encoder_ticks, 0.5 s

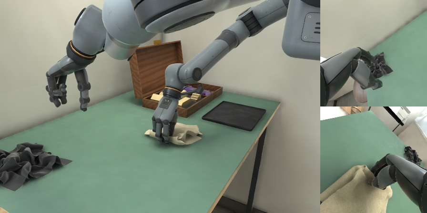R joints 54 40 -90 96 73 -36 -24, 454 -12 799, 0 -13 -99, 0 99 -13, 12, tips 17 33 124, 25 63 126, 6 60 125, -13 40 67. L joints 33 77 -55 116 37 -53 67, 575 290 984, -1 -1 -100, -100 -7 1, 60, tips 17 -9 124, 27 -85 124, 6 -85 124, -13 -40 66. Torso joints 760. Base. Camera 43 745 1224, 48 -81 -34, -85 -52 4
2664,2508,1027,3144,2880,1642,1776,12,17,33,124,25,63,126,6,60,125,-13,40,67,2421,2926,1425,3369,2472,1441,2805,60,17,-9,124,27,-85,124,6,-85,124,-13,-40,66,760,0,0,2048

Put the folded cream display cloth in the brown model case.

2663,2507,1026,3141,2879,1642,1775,0,17,42,124,23,50,125,6,50,125,-13,41,66,2422,2925,1425,3368,2473,1440,2805,60,17,-8,124,27,-85,124,6,-86,124,-13,-41,66,760,0,0,2048
